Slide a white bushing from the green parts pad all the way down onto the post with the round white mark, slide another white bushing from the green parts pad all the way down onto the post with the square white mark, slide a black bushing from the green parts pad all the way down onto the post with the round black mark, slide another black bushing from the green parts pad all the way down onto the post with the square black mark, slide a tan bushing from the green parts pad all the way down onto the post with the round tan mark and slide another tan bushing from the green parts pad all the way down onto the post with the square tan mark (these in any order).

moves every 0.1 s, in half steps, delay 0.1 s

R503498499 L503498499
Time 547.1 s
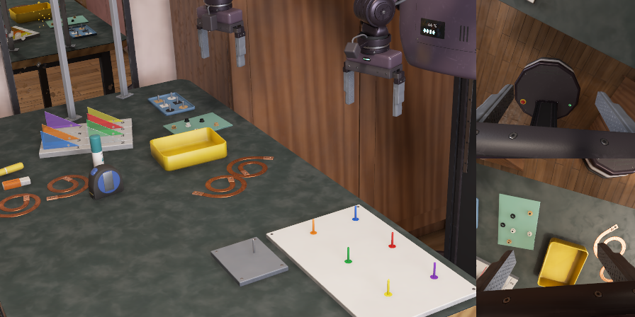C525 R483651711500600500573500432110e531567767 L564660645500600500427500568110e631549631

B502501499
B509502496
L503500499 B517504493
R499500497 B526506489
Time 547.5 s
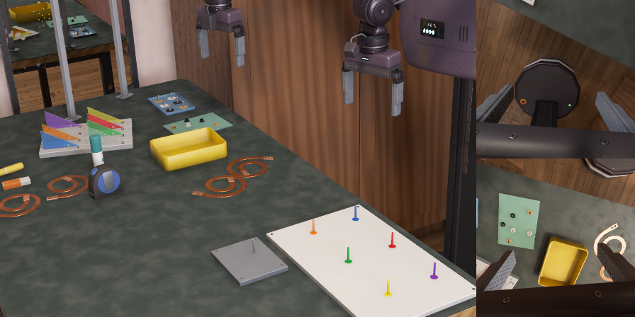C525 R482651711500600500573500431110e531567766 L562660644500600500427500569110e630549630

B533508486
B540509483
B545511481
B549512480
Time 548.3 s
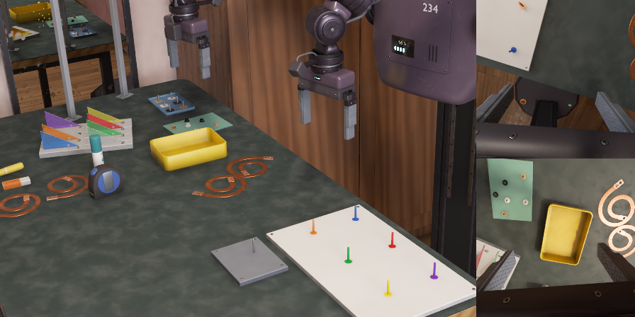C525 R462652694500600500565500424110e518567745 L535660618500600500435500576110e602549599

B548511480
B543510482
B538509484
B531507487
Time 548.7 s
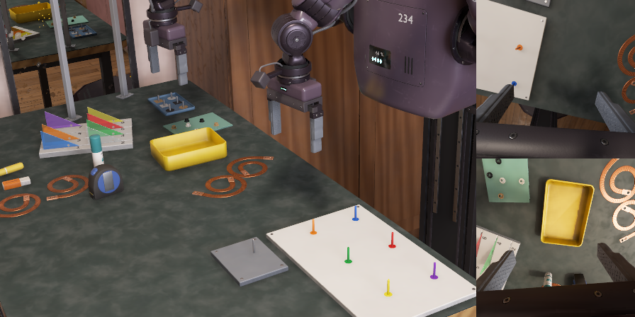C525 R451652686501600500560500420110e510567734 L519660606500600500440500580110e585549583

B524506490
B515504493
B507502497
hold
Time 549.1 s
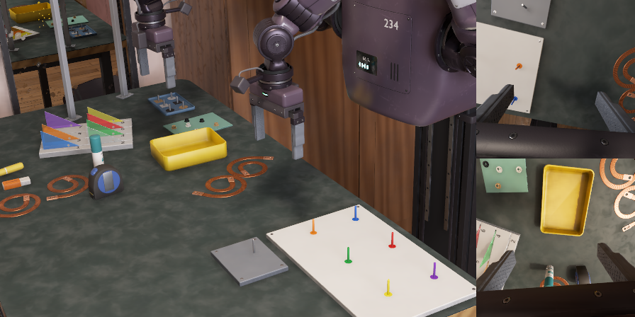C525 R445652683501600500558500418110e505567728 L511660601500600500442500582110e575549574

hold
hold
hold
hold
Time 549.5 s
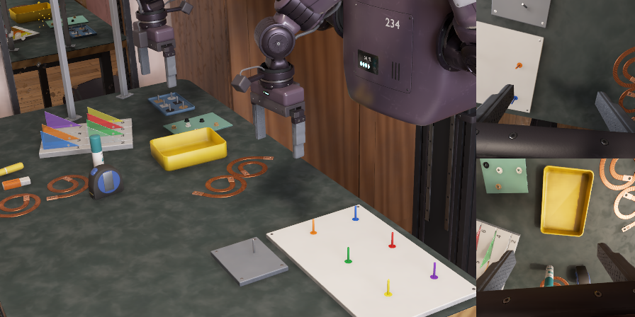C525 R446651683500600500558500418110e505567728 L512660602500600500442500582110e575549574

R503490499e497492496 L503492499e497494501
R504476500e496478498 L504476500e497480501
R504460500e496464498 L504460500e497464501
R504448500e497456496 L504450500e499458502
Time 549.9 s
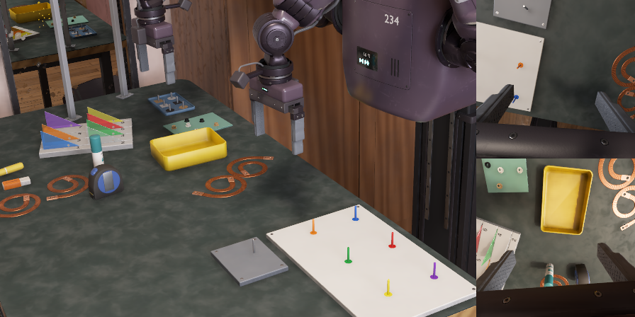C525 R446648683500600500558500418110e505565727 L511657601500600500442500582110e575547574

R504446500e498454495 L503448499e501458503
R503452499e498456495 L503452499e499460502
R502458501e496458495 L503458499e496462503
R502464501e495462497 L502464501e493464501
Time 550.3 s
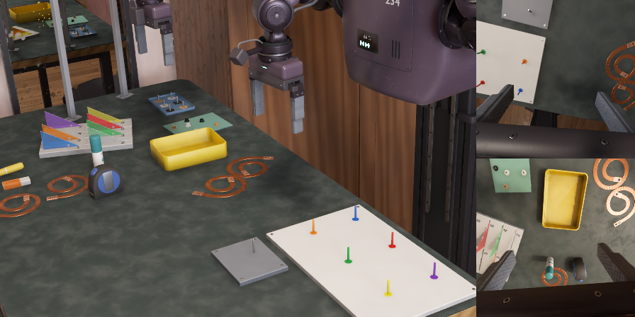C525 R446637683500600500558500418110e505555727 L512646601500600500442500582110e576537574

R504476500e492470498 L502476501e488470501
L503492499
hold
hold
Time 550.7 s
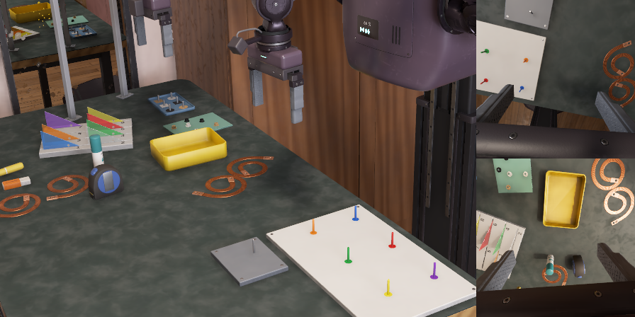C525 R446634683500600500558500418110e505549728 L511642601500600500442500582110e575531574

R503496499
hold
R506502505500496500460
R512514515500488500460e510492503
R522528527500480500460e518492509
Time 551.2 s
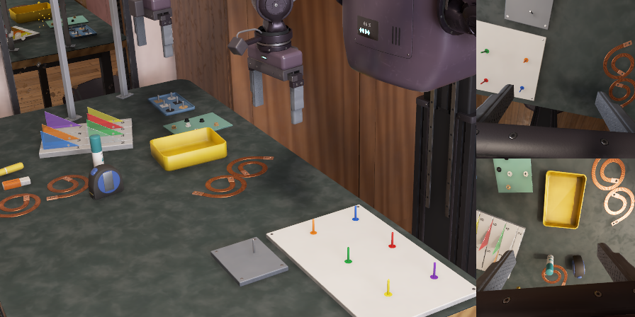C525 R446634683501600500559500419110e505549728 L511642601500600500442500582110e575531574

R529540540500472500460e521506524
R534548547499466502460e522516532
R536550548499464502460
R538552549500464500460
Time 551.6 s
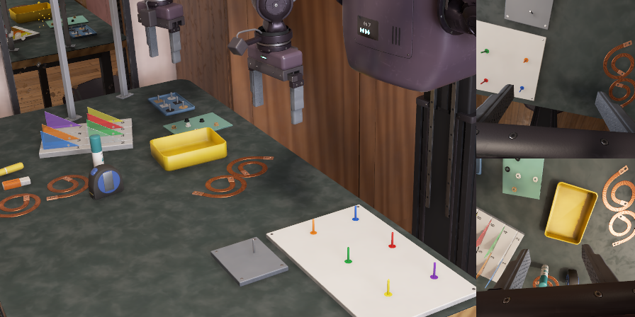C525 R451643691500600500574500433062e510550733 L511642601500600500442500582110e575531574

R535552550502464501471
R535552550502462501500
R535550550500462500500
R537550550500464500500
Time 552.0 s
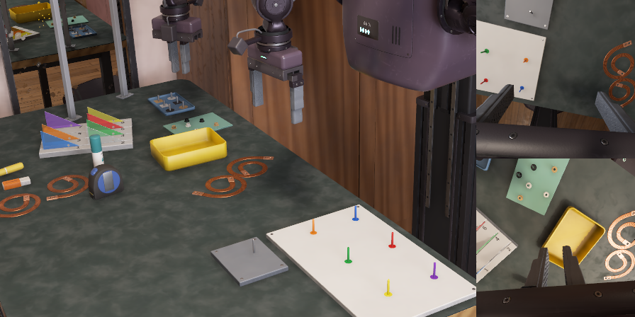C525 R459655702500600500590500456018e516552739 L511642601500600500442500582110e575531574

R538552549502464501500
R536552548502464501500
R535550550500464500500
R535550550499464502500
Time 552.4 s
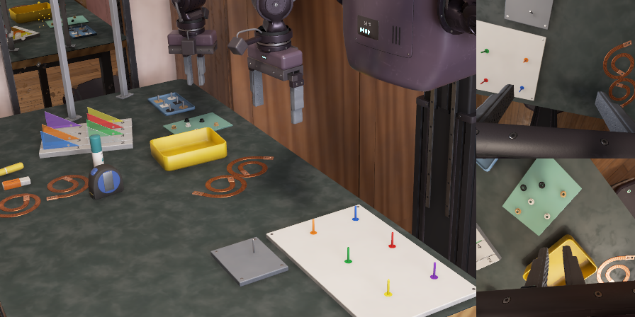C525 R466667713500600500598500483018e520551740 L511642601500600500442500582110e575531574

R535552550499462502500
R535550550500464500500
R534548547502466501500
R530546538502470501500
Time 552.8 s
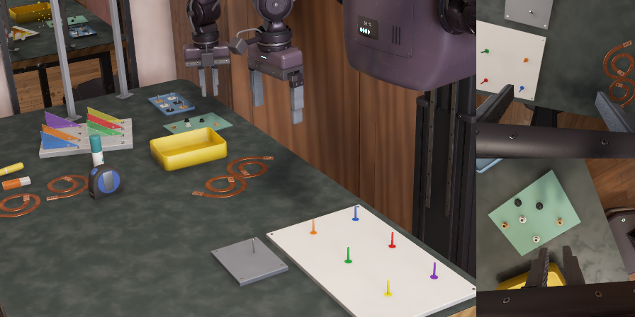C525 R473678724500600499599500511018e521551740 L511642601500600500442500582110e575531574

R518540523500480500500
R508528511500490500500
R505512503
hold
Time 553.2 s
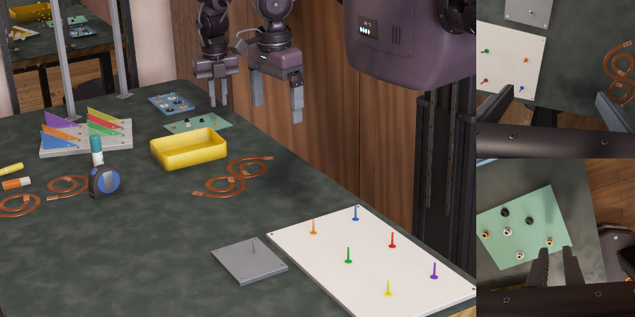C525 R477688730500600500596500527018e517554741 L511642601500600500442500582110e575531574

L504498500
hold
hold
hold
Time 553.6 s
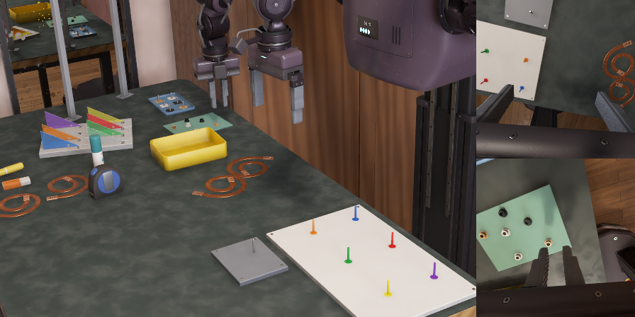C525 R477688730500600500596500527018e517554741 L511642601500600500442500582110e575531574

R503496499
hold
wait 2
R496518494
R491536491
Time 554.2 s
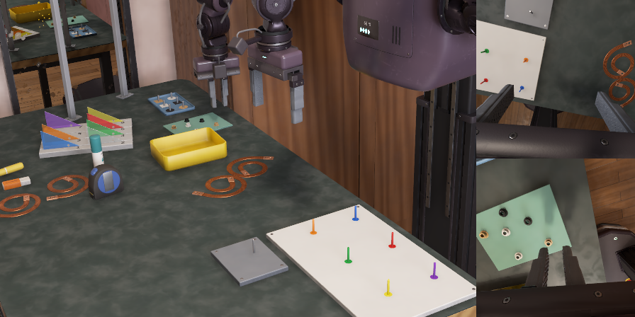C525 R478688730500600500596500527018e518554741 L511642601500600500442500582110e575531574

R489544490
R491540491
R498532495
R501522498
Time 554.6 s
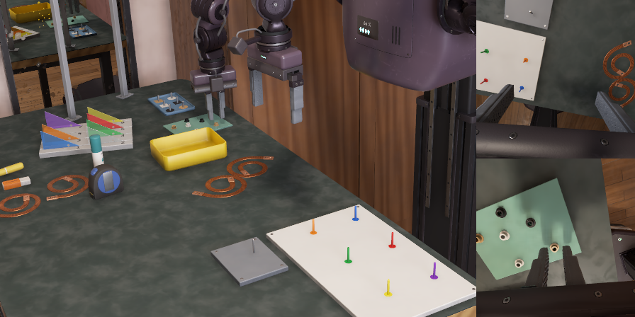C525 R475696728501600500596499527018e512562743 L511642602500600500442500582110e575531574

hold
R503500499
hold
hold
R503498499499500502482
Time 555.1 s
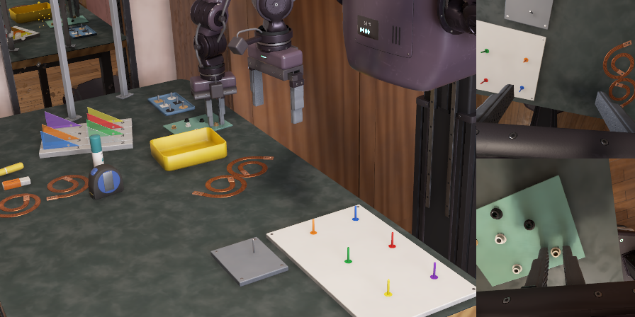C525 R475700728500600500596500527018e510565743 L511642601500600500442500582110e575531574

hold
hold
hold
hold
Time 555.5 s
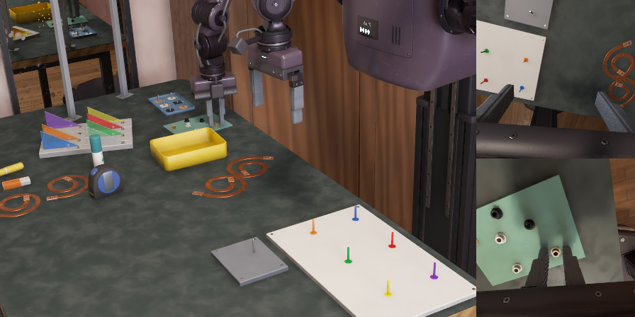C525 R475700728500600500596500527016e511565743 L511642601500600500442500582110e575531574

hold
R502494501
R502488501
R503478499
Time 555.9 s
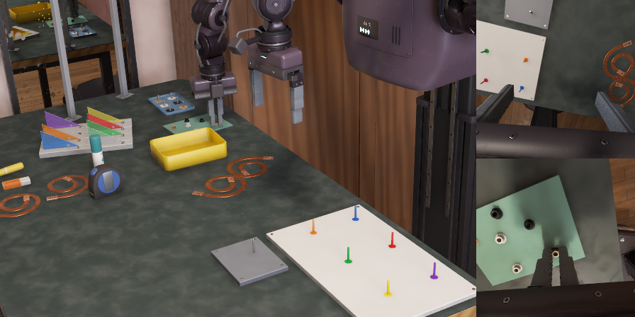C525 R475699728500600500596500527009e511564743 L511642601500600500442500582110e575531574

R503466499
R503468499
hold
hold
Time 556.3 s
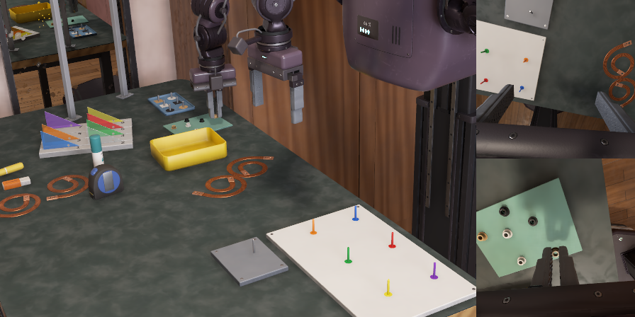C525 R475694728500600500596501527009e513560743 L511642601500600500442500582110e575531574

hold
hold
R495480509
R487462520
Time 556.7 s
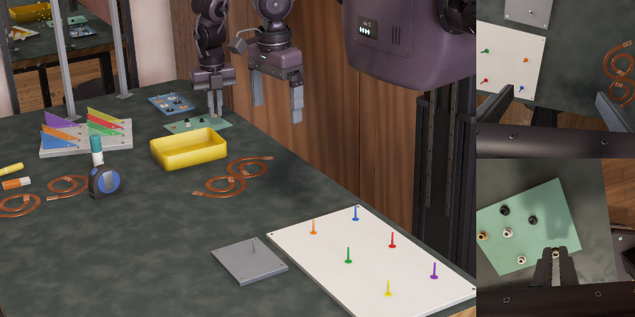C525 R475694728500600499596500527009e513560743 L511642601500600500442500582110e575531574

R473462544
R459472567
R448484579
R444492584
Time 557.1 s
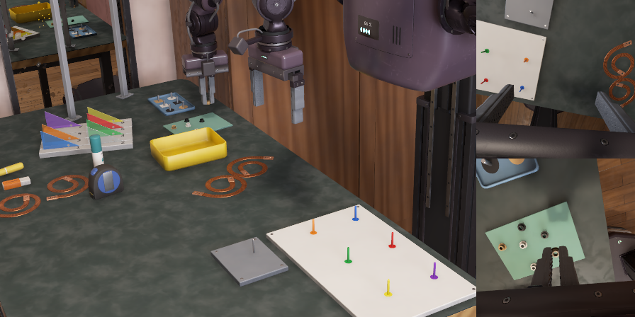C525 R469686737500600499596500527009e515556741 L512642601500600500442500582110e575531574

R447498581
R452502576
R458506564
R466512552
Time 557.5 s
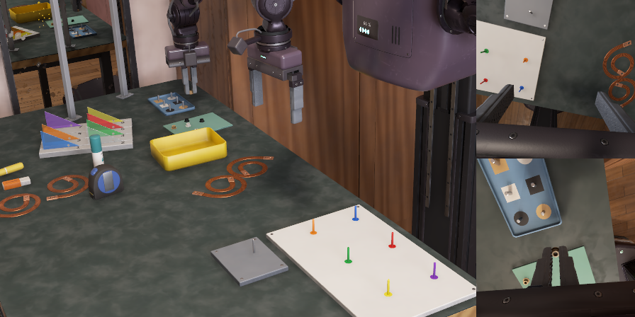C525 R456686755500600499596500527009e510562742 L511642602500600500442500582110e575531574

R480520535
R492524516
R497520505
R502512501
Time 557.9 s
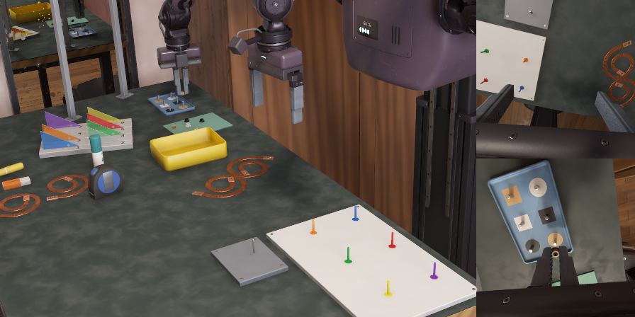C525 R451691763500600499596500527009e506569743 L511642601500600500442500582110e575531574

R503504499
hold
hold
hold
R504500500
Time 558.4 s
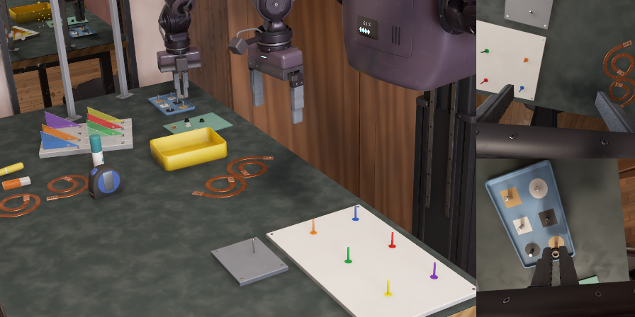C525 R451693763500600500596500527009e506571743 L511642601500600500442500582110e575531574

R504504502
R504508502
R503508499
R503508499
